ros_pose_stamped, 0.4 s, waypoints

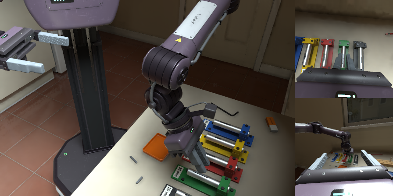R 389 -69 321, 45 89 -7, 89 -45 -2, 110. L 596 238 79, 40 39 -83, 70 -71 0, 14. Camera 945 -1 606, -75 21 -62, 27 96 0
right_pose: {position: {x: 0.3891, y: -0.0689, z: 0.3212}, orientation: {x: -0.628, y: -0.376, z: -0.576, w: 0.364}}
right_gripper: {position: 0.1100}
left_pose: {position: {x: 0.5960, y: 0.2379, z: 0.0787}, orientation: {x: -0.885, y: -0.362, z: -0.271, w: 0.112}}
left_gripper: {position: 0.0144}

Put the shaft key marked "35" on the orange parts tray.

right_pose: {position: {x: 0.3881, y: -0.0684, z: 0.3214}, orientation: {x: -0.628, y: -0.376, z: -0.577, w: 0.363}}
left_pose: {position: {x: 0.5953, y: 0.2394, z: 0.0520}, orientation: {x: -0.883, y: -0.365, z: -0.271, w: 0.113}}
